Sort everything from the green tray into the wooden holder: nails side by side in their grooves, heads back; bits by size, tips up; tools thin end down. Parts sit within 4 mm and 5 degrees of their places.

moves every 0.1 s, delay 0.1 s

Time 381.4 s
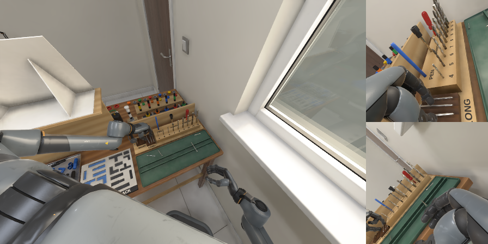C548 R533653296405518526529517594031t517523623i526570625m506570624r485570621e576615177 L445657353506600503445506417006t517470623i525438625m506457575r487459566e384557277 E520548

L505477486493485502500
L501480492490479502500
L497486498488476503500
L494491502488475503500
L492496505488474503500
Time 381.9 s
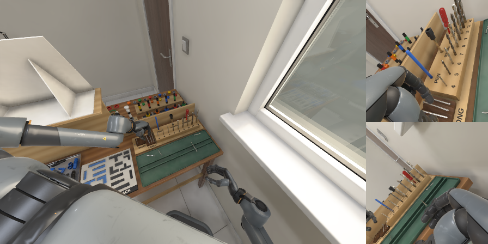C548 R533653296405517526529517594031t517523623i526570625m506570624r485570621e576615178 L447647347504600492469494405009t517471623i525436625m506457575r487459566e385544278 E520548

L491500508488474503500
L489503511489475503500
L488506513491476502500
L489509512493479501500
L491510510495484501500
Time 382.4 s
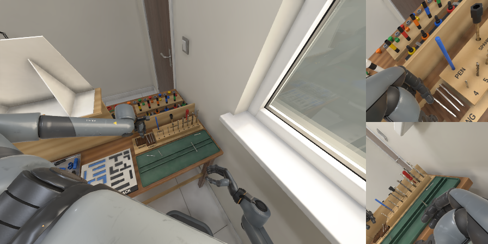C548 R533653296405518526529517594031t517523623i526570625m506570624r485570621e576615177 L441646351509596472521471407009t517471623i525436625m506457575r487459566e386551282 E520548

L494508507497489501500
L496506505498494501500
L498503503499497500500
L500501501500499500500
hold
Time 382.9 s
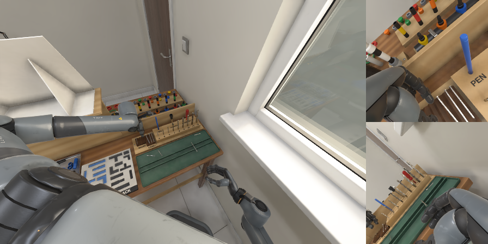C548 R533653296405518526529517594031t517523623i526570625m506570624r485570621e576615177 L438650355514594468539466415009t517471623i525436625m506457575r487459566e388558285 E520548

hold
L498505499
L497512498
L497515498
L498514499
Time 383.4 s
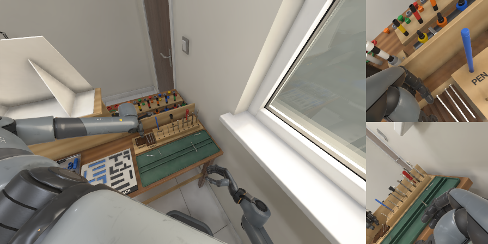C548 R533653296405518526529517594031t517523623i526570625m506570624r485570621e576615178 L438653354513594469539466414009t517471623i525436625m506457575r487459566e388559285 E520548

L499510499
L500507500
L502503501
L504501501e502499504
L505501502e503501505
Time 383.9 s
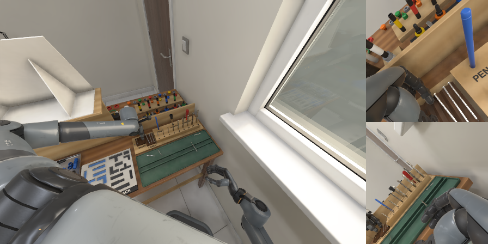C548 R533653296405518526529517594031t517523623i526570625m506570624r485570621e576615178 L437657354514594469539466414008t517471623i525437625m506457575r487459566e388563285 E520548

L506500503
L506500503
L506499502500500500500
L506500502
hold
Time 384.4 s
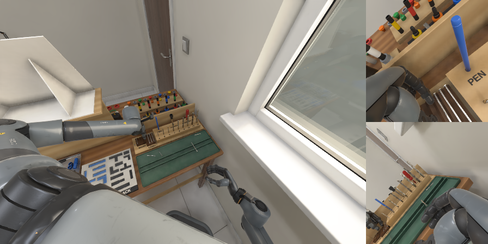C548 R533653296405518526529517594031t517523623i526570625m506570624r485570621e577615178 L440658355513594469539466415008t517471623i525437624m506457575r487459566e390564287 E520548

L500497500
L500493500i500498501
L500491500
L500490500i500500501
L500492500i500501499
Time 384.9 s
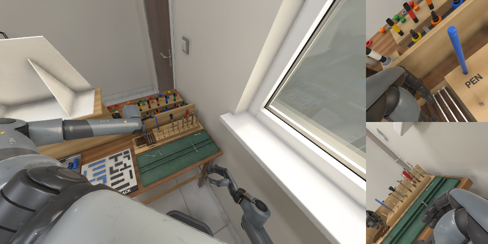C548 R533653296405518526529517594031t517523623i526570625m506570624r485570621e576615178 L441656356513594469539466415009t517471623i525435625m506457575r487459566e389563287 E520548

L500495500i500501499
L500497500
hold
hold
hold
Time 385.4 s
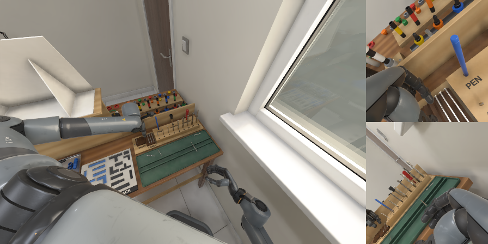C548 R533653296405518526529517594031t517523623i526570625m506570624r485570621e576615178 L441653356513594469539466415009t517472623i525436625m506457575r487459566e389561287 E520548

L501495497
L504488494t500498500i500502500
L513480490500502499500t500496500i500504500
L523474487502505499500
L536475487504512496500i500502499m500500499
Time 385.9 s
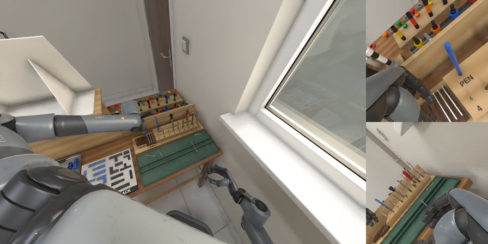C548 R533653296405518526529517594031t517523623i526570625m506570624r485570621e577615177 L445646353513594469537466413005t517469623i525438625m506457575r487459566e388558286 E520548

L547478488506519494500i500501500m500499500
L552485490507523492500t500499500i500501500
L553490492507524491500t500498500i500503500m500500498r500500498
L552495494507525490500t500499500i500500501m500500501r500500501
L552499495506525490500t500497499i500502499m500501500r500501500
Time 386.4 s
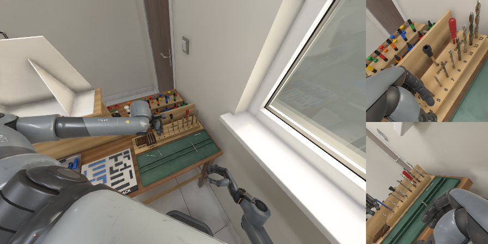C548 R533653296405518526529517594031t517523623i526570625m506570624r485570621e576615178 L471637347515596475497475403001t517467623i525441624m506456574r487459566e389559287 E520548

L552504496505524490500t500501500i500499500m500500501r500500501
L551507497505524490500e516524515
L549511498505524491500e519524516
L547515499504524491500
L542520499502522492500
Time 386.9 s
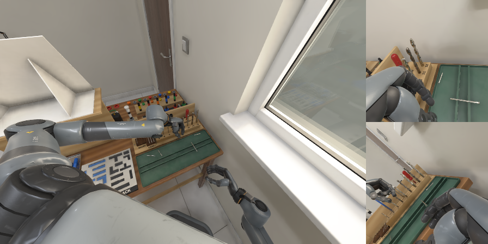C548 R533653296405518526529517594031t517523623i526570625m506570624r485570621e576615178 L496640345520595476454487412002t517467623i525441624m506456574r487460567e397573294 E520548

L536524500501518493500
L526526500500513495500
L516526500500507497500
L507520500
L502513500
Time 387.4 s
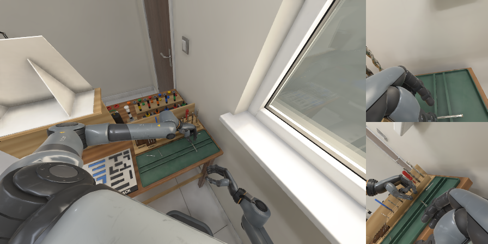C548 R533653296405518526529517594031t517523623i526570625m506570624r485570621e576615177 L514654345522593471429495430002t517467623i525441624m506456575r487460567e409583301 E520548

L500507500500500500500
hold
hold
hold
L501503498
L502507496501500500500
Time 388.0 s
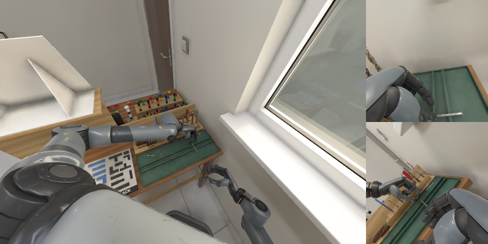C548 R533653296405518526529517594031t517523623i526570625m506570624r485570621e576615177 L515656345522593471429495430002t517467623i525441624m506456575r487460567e410585301 E520548

L503510493
L504510493
L503510495
L501509498
L500507500
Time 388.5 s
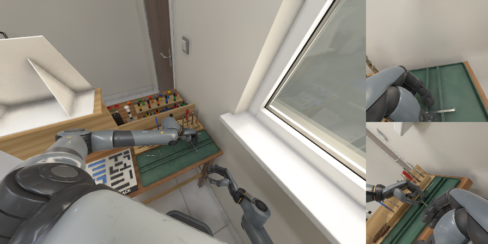C548 R533653296405518526529517594031t517523623i526570625m506570624r485570621e576615178 L516661342522593472429496430002t517467623i525441624m506456575r487460567e412589299 E520548

L500504500
L500502500
Lt500498500i500501500
L500500499499494502500t500496500i500504500
L500500499498487504500
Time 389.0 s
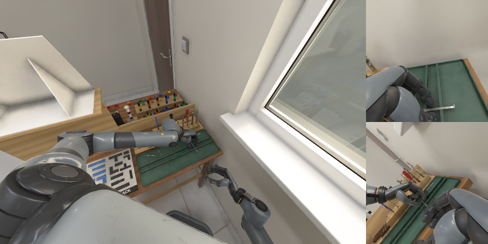C548 R533653296405518526529517594031t517523623i526570625m506570624r485570621e576615178 L516663342522593472429496430002t517467623i525441625m506456575r487460567e412590299 E520548

L499500499497484505500t500496500i500504500
L499499500498485505500t500496500i500504500
L500499500499491503500i500504500
hold
Lt501497499i500503499m500500499r500500499
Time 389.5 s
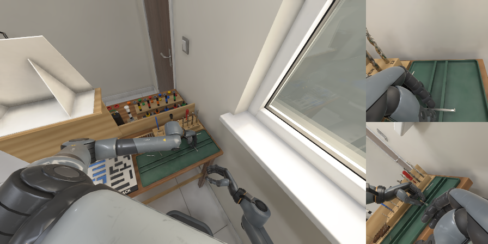C548 R533653296405518526529517594031t517523623i526570625m506570624r485570621e576615178 L516663342522594473447488416000t517462624i524445625m506456575r487460567e413596295 E520548

Lm500500497r500500497
Lt501495499i500504499
Lm500500497r500500497
Lm500500497r500500498
L498496498r500499498
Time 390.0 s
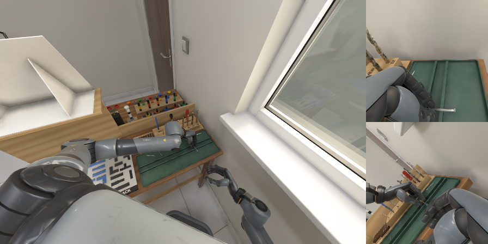C548 R533653296405518526529517594031t517523623i526570625m506570624r485570621e576615178 L516663342522594473448488415000t517461624i524446625m506456572r487460564e413596295 E520548

L495492496500501500500
L491488494501508500500
L488485493502515500500
L485484495502520500500
L484486497502523501500
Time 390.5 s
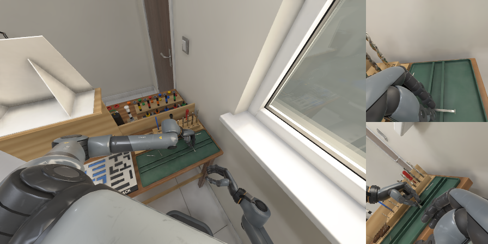C548 R533653296405517526529517594031t517523623i526570625m506570624r485570621e576615178 L513659340520594473441489420000t517461624i524446625m506456569r487459562e409590296 E520548

L484487498502523501500e491464514
L484489498502522501500
L484490499502522501500
L485491499501522501500
L484493500501522502500
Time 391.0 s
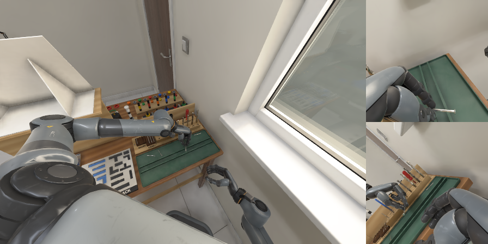C548 R533653296405517526529517594031t517523623i526570625m506570624r485570621e576615177 L504652338507596472414491450000t517461624i524446625m506456569r487459562e404574302 E520548

L484493500502523502500
L483493500502525502500
L482493501501526502500
L481494501501527502500
L480495501501528503500
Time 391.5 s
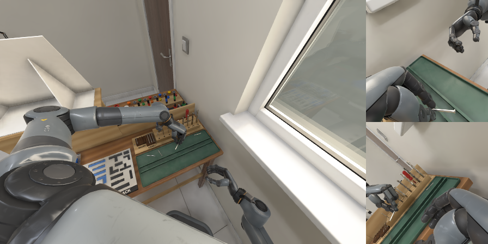C548 R533653296405518526529517594031t517523623i526570625m506570624r485570621e576615178 L493648338491597476401489496000t517461624i524446625m506456569r487459562e405569304 E520548

L479495502501529503500
L479495502501530504500
L478497502501531504500
L477498503500531504500
L477499503500531504500e510498508
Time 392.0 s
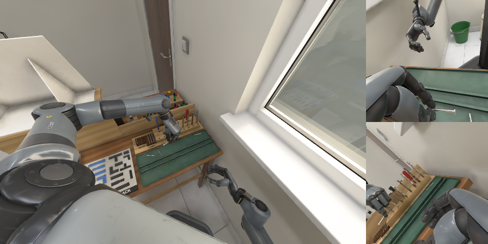C548 R533653296405518526529517594031t517523623i526570625m506570624r485570621e576615177 L481645340476596488414484548000t517461624i524446625m506456569r487459562e409568308 E520548

L477499503500531504500e509495508
L476500504499531504500
L477500504499531504500
L477501504499532504500
L476503504498532504500i500505498
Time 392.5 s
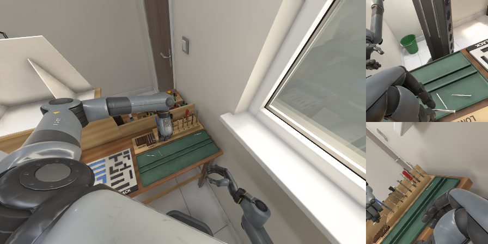C548 R533653296405518526529517594031t517523623i526570625m506570624r485570621e576615177 L468645342467594504456481588000t517461624i524446625m506456569r487459562e413567311 E520548

L476504505498531503500
L477505505498531503500
L476507506497531502500
L476508507497530502500
L477511507497529502500
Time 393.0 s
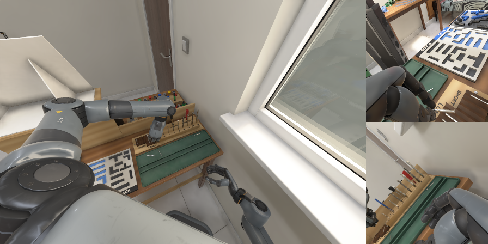C548 R533653296405518526529517594031t517523623i526570625m506570624r485570621e576615177 L455647345470594519515485598000t517461624i524447625m506456569r487459562e413567311 E520548

L479513507498526501500
L482515508498519501500
L486517508499513500500
L491515506
L495510504
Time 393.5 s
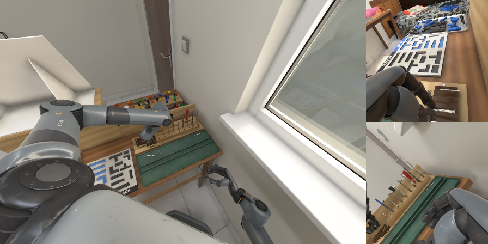C548 R533653296405518526529517594031t517523623i526570625m506570624r485570621e577615178 L444655350478594526554490584000t517461624i524447625m506456569r487459562e411568309 E520548

L498505502
hold
hold
L501501499500501500500
L501503498500502500500
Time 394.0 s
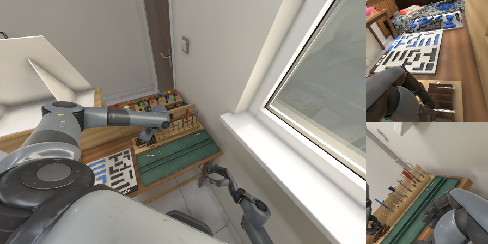C548 R533653296405518526529517594031t517523623i526570625m506570624r485570621e576615178 L443658351479594526555489583000t517461624i524447625m506456569r487459562e411569309 E520548

L501503498
L501502499500501500500
hold
Lt501497499i500503499
Lt500499500i500501500
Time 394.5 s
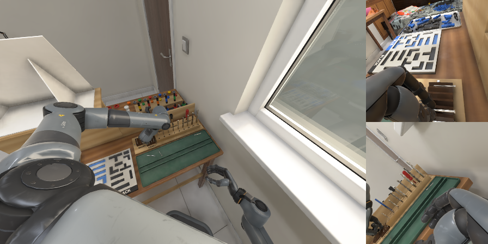C548 R533653296405518526529517594031t517523623i526570625m506570624r485570621e576615177 L444659350479594527557489582000t517461624i524447625m506456569r487459562e411569309 E520548

Lt500501500i500499500
Lt500501500i500499500
Lt500502500i500498500
Lt500503500i500497500
Lt500505500i500495500m500500501r500500501
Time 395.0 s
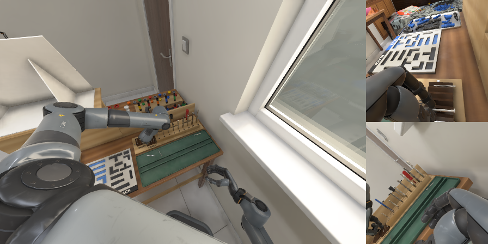C548 R533653296405518526529517594031t517523623i526570625m506570624r485570621e576615177 L444659350479594527556489582000t516463624i524445625m506456569r487459562e411569309 E520548

Lt500504500m500500503r500501503
Lt500502500m500500504r500501504
Lm500500504
Lr500500502
hold
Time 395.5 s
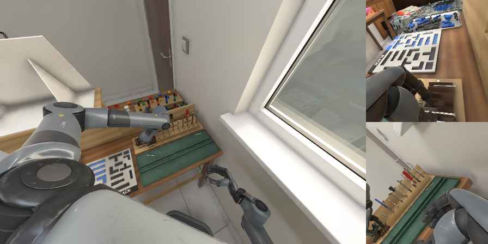C548 R533653296405518526529517594031t517523623i526570625m506570624r485570621e576615177 L444659350479594527556489582003t516467624i525440625m506456574r487460566e411569309 E520548

Lm500500501r500500501
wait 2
L502495496t500504500i500496500
L505488493e498491501
L512479489
L521472487500499499500
L536470491501496496500
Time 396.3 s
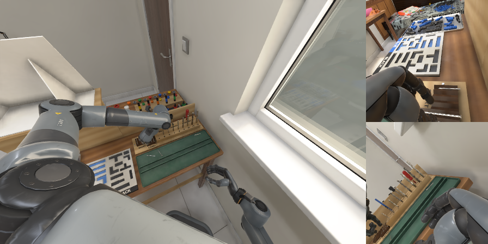C548 R533653296405518526529517594031t517523623i526570625m506570624r485570621e576615177 L446654348480594527557489582008t516471624i525436625m506456575r487460567e410566309 E520548

L549471498502494492500
L557479506503492488500
L560487512503491487500
L561494516504491486500
L560498519505491485500
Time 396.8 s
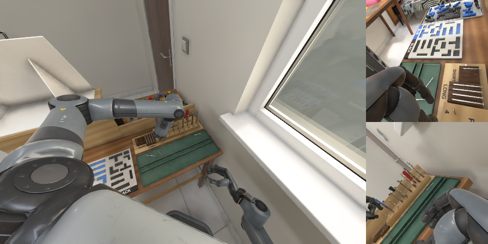C548 R533653296405518526529517594031t517523623i526570625m506570624r485570621e576615178 L473641348491595529544477587008t516471624i525436625m506456575r487460567e418566314 E520548

L558503520504491484500
L558506521505492483500e530510509
L557510522505492483500
L555513523505491483500
L551516522505491483500
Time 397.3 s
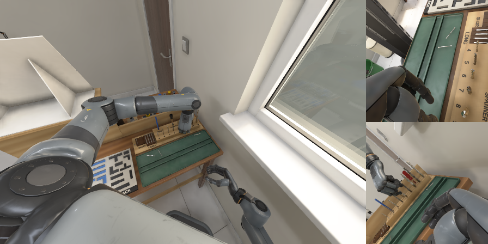C548 R533653296405518526529517594031t517523623i526570625m506570624r485570621e576615178 L506643359513592537519461590008t516471624i525436625m506456575r487460567e435572319 E520548

L545517520506492483500
L535518516505494485500
L524517512504495488500
L514514507503496492500
L506510503503498495500
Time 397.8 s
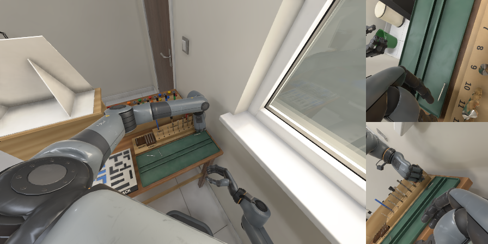C548 R533653296405518526529517594031t517523623i526570625m506570624r485570621e576615177 L528651369530584546496453588008t516471624i525436625m506456575r487460567e447580318 E520548

L502505501
hold
L499501500500500500500
hold
L499501500
